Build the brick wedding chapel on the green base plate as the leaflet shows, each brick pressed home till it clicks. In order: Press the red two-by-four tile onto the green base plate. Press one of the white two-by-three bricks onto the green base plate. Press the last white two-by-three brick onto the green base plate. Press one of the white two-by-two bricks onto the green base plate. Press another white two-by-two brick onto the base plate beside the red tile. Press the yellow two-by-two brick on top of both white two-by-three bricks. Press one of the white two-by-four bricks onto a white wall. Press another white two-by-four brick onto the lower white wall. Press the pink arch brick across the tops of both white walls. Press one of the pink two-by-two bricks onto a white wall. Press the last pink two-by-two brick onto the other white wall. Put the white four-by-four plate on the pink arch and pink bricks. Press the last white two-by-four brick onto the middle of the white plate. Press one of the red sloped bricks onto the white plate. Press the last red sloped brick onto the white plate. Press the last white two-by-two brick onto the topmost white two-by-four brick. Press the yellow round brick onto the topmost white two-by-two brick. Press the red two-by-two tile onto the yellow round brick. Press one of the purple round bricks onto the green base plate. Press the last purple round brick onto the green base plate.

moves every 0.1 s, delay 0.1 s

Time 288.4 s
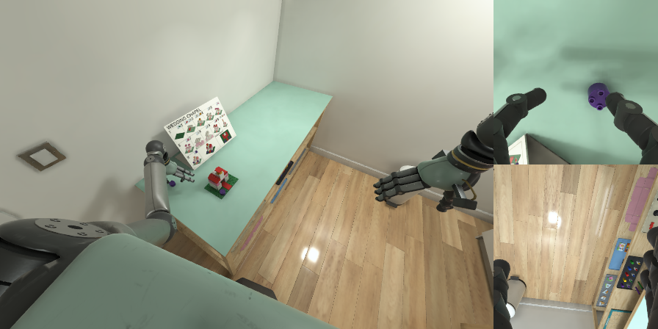C549 R609601305500600500407500536126t500425645i523574647m500574647r477574647e624508234 L399685383501600499401501488057t500539645i523397629m500464647r477402634e428628298 E520549

L487509506501496500500r500496496
L496502501
Lr500497498
hold
Lr500496496
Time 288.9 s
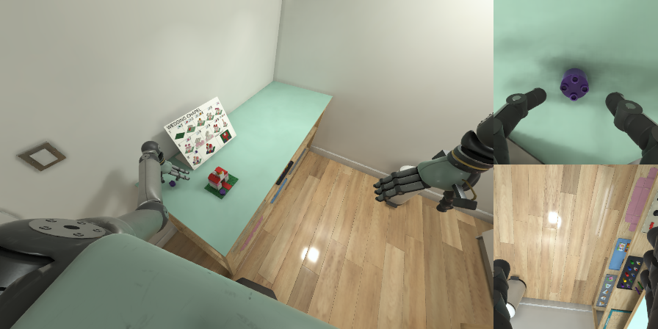C549 R609601305500600500407500536126t500425645i523574647m500574647r477574647e624508234 L392689387501600500402501482057t500539645i523397629m500464647r477401632e423624303 E520549

Lr500498498
L501500499
hold
L501499499
hold
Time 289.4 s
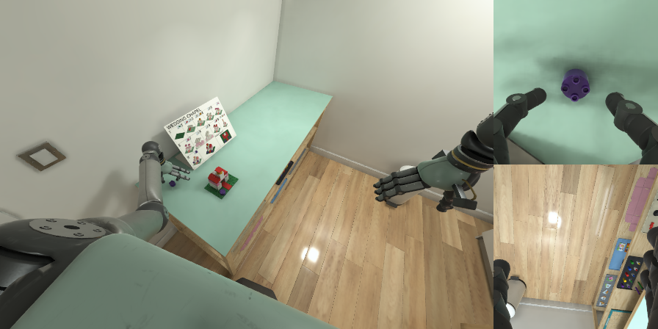C549 R609601305500600500407500536126t500425645i523574647m500574647r477574647e624508234 L392689387500600500402500482057t500539645i523397629m500464647r477398629e423625303 E520549

hold
L500506499500499501500t500496500m500504500
L500513499t500493500m500507500
L500514499t500490500m500510500
L500510499t500488500m500511500
L500505499t500488500m500512500
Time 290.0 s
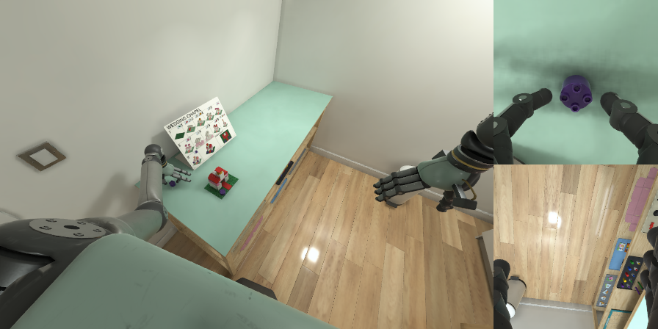C549 R609601305500600500407500536126t500425645i523574647m500574647r477574647e624508234 L392695388500600500402500481043t500532645i523397629m500471647r477398629e423624303 E520549

Lt500493500m500505500
Lt500492498i500502502m500512497r500502502
Lt500484494i500505504m500524490r500506505
Lt500476490i500506505m500536482
Lt500475489i500506505m500536481r500506505
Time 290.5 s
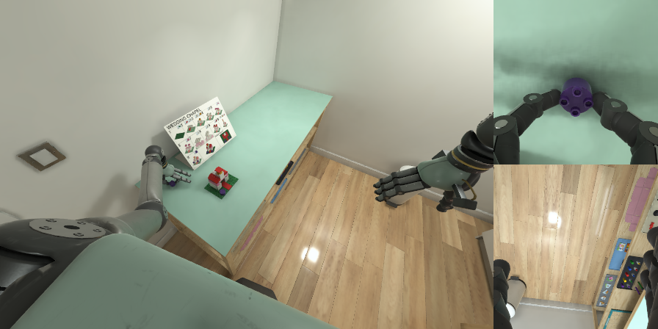C549 R609601305500600500407500536126t500425645i523574647m500574647r477574647e624508234 L392695388500600500402500481026t500523645i523401632m500480646r477401632e423624303 E520549

Li500506505m500537481r500506505
L500498499i500506505r500507505
L500493499i500507505r500507505
L500488499
L500482499r500505503
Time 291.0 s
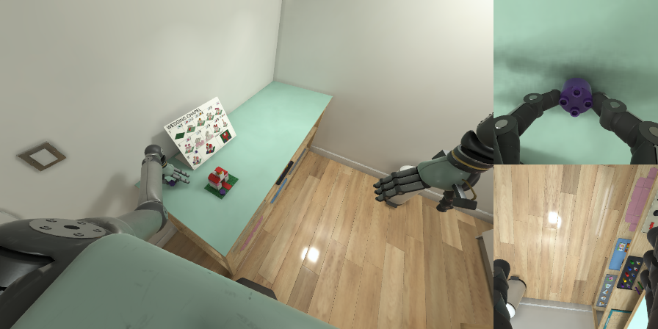C549 R609601305500600500407500536126t500425645i523574647m500574647r477574647e624508234 L392694388500600500402500481025t500522644i523409639m500480646r477410639e423624303 E520549

L500479499i500502501
L500485499i500502501
Li500503502r500503502
Li500504502r500503502
hold
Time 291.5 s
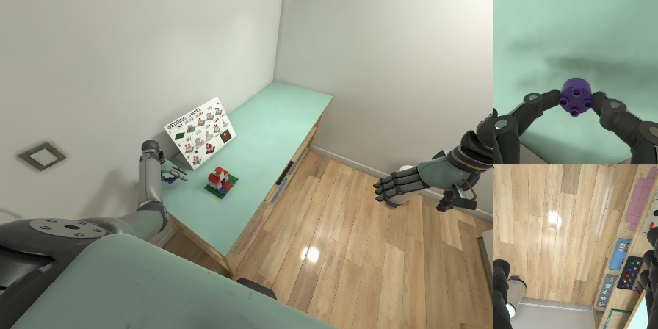C549 R609601305500600500407500536126t500425645i523574647m500574647r477574647e624508234 L392687388500600500402500481025t500522644i523413641m500480646r477415642e423625303 E520549

L500498497500499500500i500502501r500501500
L496493486500496500500i500502501r500499499
L493489473500493500500i500503501r500500499
L501486462502491500500i500502501r500502501
L513485455503488501500i500502501r500504502
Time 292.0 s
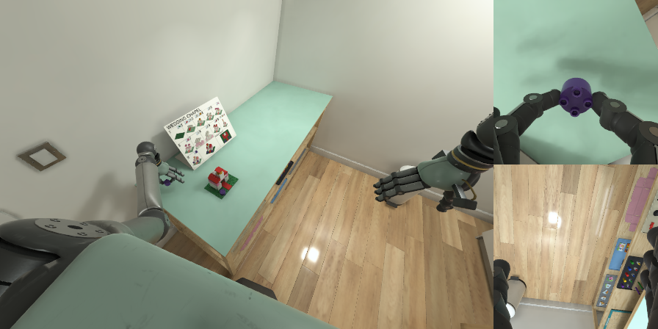C549 R609601305500600500407500536126t500425645i523574647m500574647r477574647e624508234 L390684380499600501404500474025t500522644i523419644m500480646r477417643e425628298 E520549

L527488456504486501500i500503501r500504502
L538491463505486501500
L545494469506485500500
L548496474507485499500e517510454
L550498478507485498500e512507456
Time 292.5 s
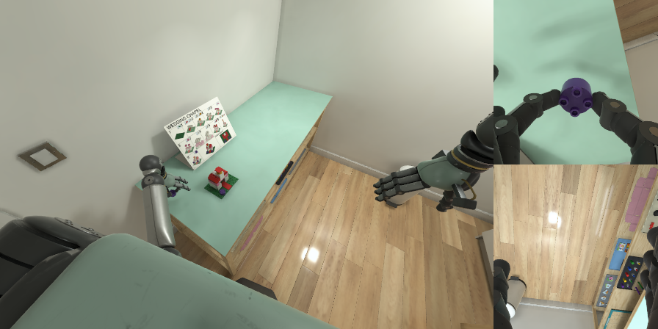C549 R609601305500600500407500536126t500425645i523574647m500574647r477574647e623508234 L407679360497599511414503449025t500522644i523422645m500480646r477421645e438639273 E520549

L550499481506485497500e509504461
L551500484506485496500e506501466
L551500487505485495500
L552501490504485493500
L552502492503485493500
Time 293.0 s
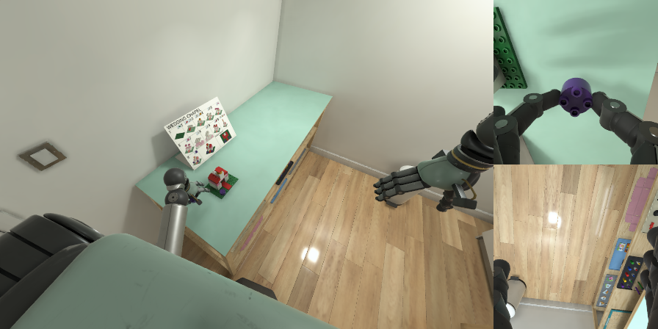C549 R609601305500600500407500536126t500425645i523574647m500574647r477574647e623508235 L436678351499598521433515428025t500522644i523422645m500480646r477421645e440641252 E520549

L552503495500485493500
L551503499498486492500
L552504503497486493500
L551505506495486494500
L550506513494485496500
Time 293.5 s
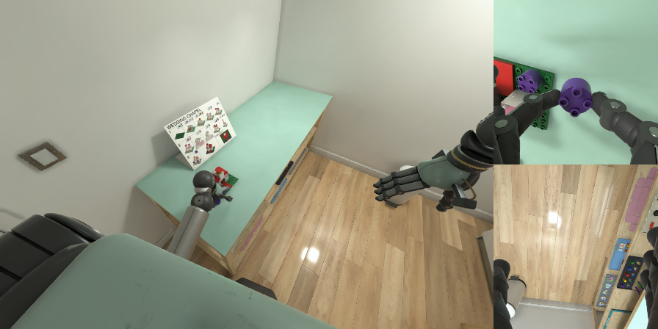C549 R609601305500600500407500536126t500425645i523574647m500574647r477574647e623508235 L465681350505598520458520412025t500522644i523422645m500480646r477421645e437641253 E520549

L547506519493485497500
L540508528493485498500
L533509537493484499500
L518509544494484500500
L502509549495484501500
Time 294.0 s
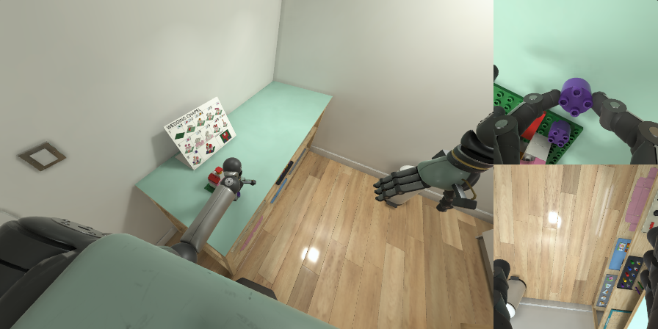C549 R609601305500600500407500536126t500425645i523574647m500574647r477574647e623508234 L487686364504600508486508401025t500522644i523422645m500480646r477421645e447638276 E520549

L488508550497483500500
L479506547498483500500
L477505537499485500500
L481503526500489500500
L488501513501494500500
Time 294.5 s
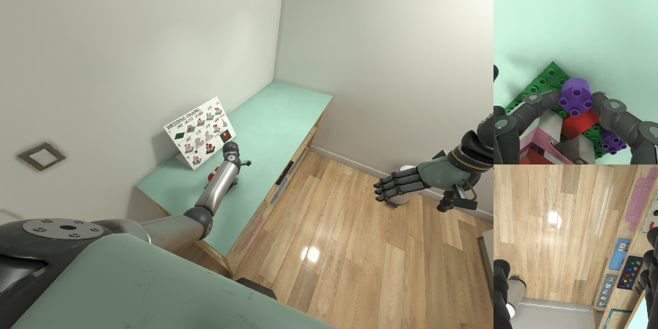C549 R609601305500600500407500536126t500425645i523574647m500574647r477574647e623508234 L481690388501600502516502401025t500522644i523422645m500480646r477421645e458627299 E520549

hold
L498499499
hold
hold
hold
hold
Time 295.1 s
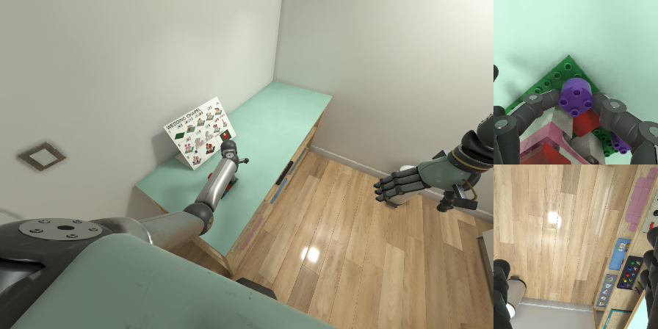C549 R609601305500600500407500536126t500425645i523574647m500574647r477574647e623508234 L479690390501600503519502402025t500522644i523422645m500480646r477421645e458626302 E520549

hold
L498499499
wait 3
L499502499501500501500
L500505499
L500507499
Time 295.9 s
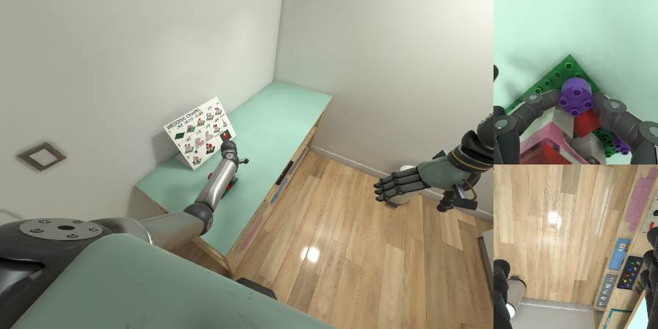C549 R609601305500600500407500536126t500425645i523574647m500574647r477574647e623508234 L479691390500600503519503402025t500522644i523422645m500480646r477421645e458626302 E520549

L500506499
L499504499
hold
hold
L499503499
L499506498
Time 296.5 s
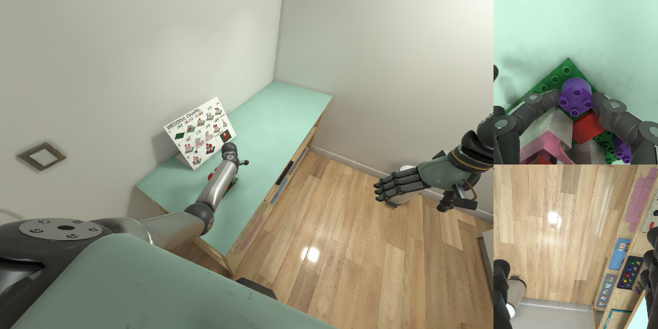C549 R609601305500600500407500536126t500425645i523574647m500574647r477574647e623508234 L479693391500600504519503402025t500522644i523422645m500480646r477421645e459626302 E520549

L498509497
L498512497
L498513497499500500500
L497515496
hold
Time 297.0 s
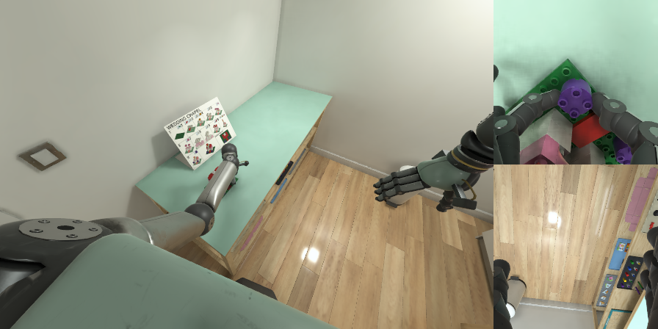C549 R609601305500600501407500536126t500425645i523574647m500574647r477574647e623508235 L479695391501600504519504402024t500522644i523422645m500480646r477421645e459626303 E520549

hold
L498510497
L498505498
L499502499
L499500499500500500500
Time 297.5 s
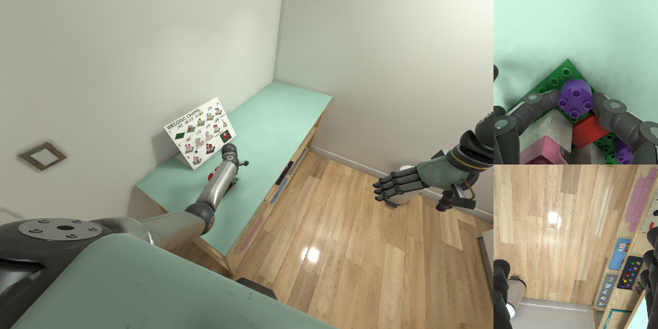C549 R609601305500600500407500536126t500425645i523574647m500574647r477574647e623508235 L479695391501600504519504402024t500522644i523422645m500480646r477421645e459626303 E520549

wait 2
L499500499t500481493m500528487r500501500
Lt500494498m500510497
L499499499t500501500m500500501r500499500
Lm500499500r500499500
L499499499t500501500
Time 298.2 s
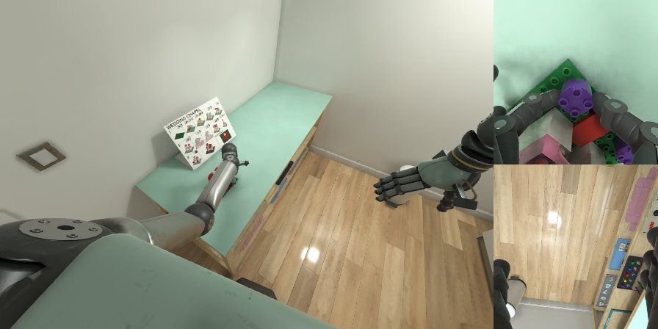C549 R609601305500600500407500536126t500425645i523574647m500574647r477574647e623508234 L479694391500600504519504402028t500524644i523422645m500478647r477421645e459626302 E520549

L499497499m500500499
L499493499t500503500m500498500
L499489500t500508500i500492496m500493500r500492496
L499486499t500510500i500486492m500491500r500487492
L501485499t500506501i500486492m500494500r500486492
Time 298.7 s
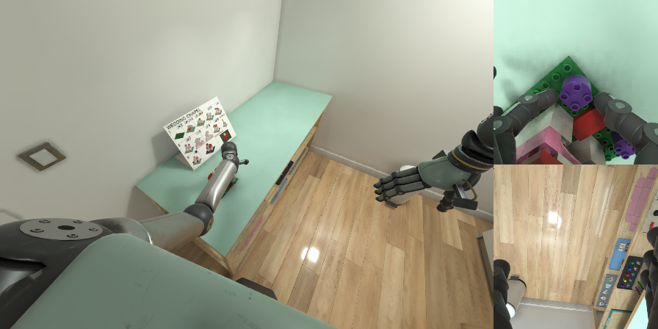C549 R609601305500600500407500536126t500425645i523574647m500574647r477574647e623508234 L479691390500600504519504402037t500529644i523418643m500473647r477417643e458626302 E520549

L511487499i500487491r500488492
L523490499i500490493r500489492
L535490497i500491494r500495496
L541488496i500494495r500496497
L543487496r500496496
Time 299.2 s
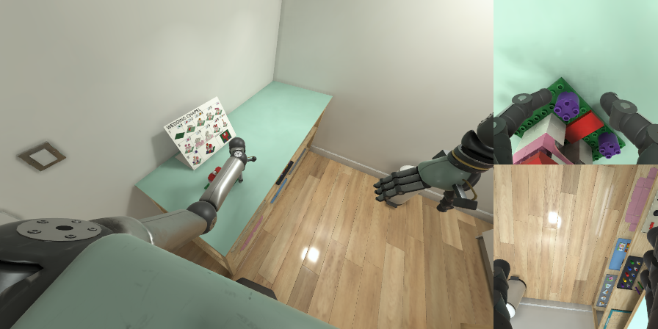C549 R609601305500600500407500536126t500425645i523574647m500574647r477574647e623508234 L491685390501600504519504402046t500533645i523399631m500469646r477401633e461625303 E520549

L542488496i500498498
L535489497r500496496
L526491498r500498498
L514495498
hold
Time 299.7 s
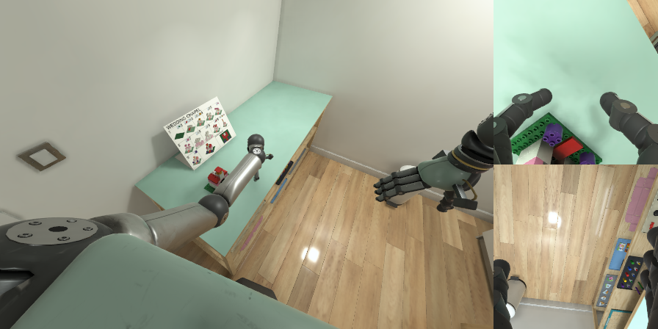C549 R609601305500600500407500536126t500425645i523574647m500574647r477574647e623508234 L510679388500600504519504402046t500533645i523399631m500469646r477402633e470619306 E520549

hold
Lr500497498
Lr500495496
Lr500496496
Lr500497497
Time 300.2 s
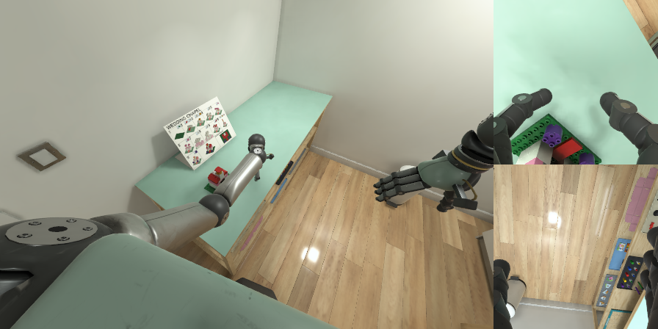C549 R609601305500600500407500536126t500425645i523574647m500574647r477574647e623508234 L510680388501600504519504402046t500533645i523399631m500469646r477399631e471619306 E520549

hold
Lr500497498
hold
Lr500497497
hold
Lr500499499
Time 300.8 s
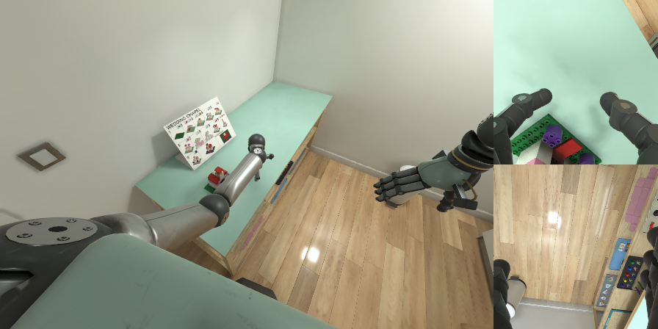C549 R609601305500600500407500536126t500425645i523574647m500574647r477574647e623508234 L510680388501600504519504402046t500533645i523399631m500469646r477398630e471619306 E520549

hold
hold
hold
hold
hold
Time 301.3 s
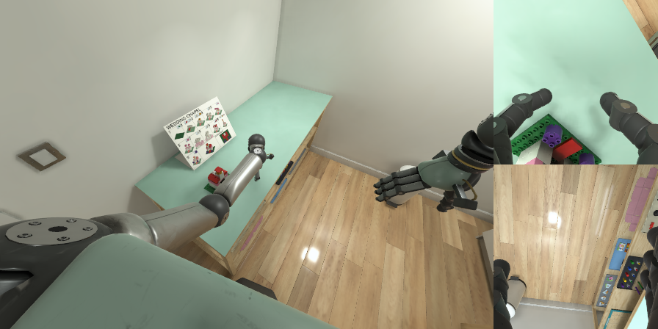C549 R609601305500600500407500536126t500425645i523574647m500574647r477574647e623508234 L510680388501600504519504402046t500533645i523399631m500469646r477397629e471619306 E520549

done
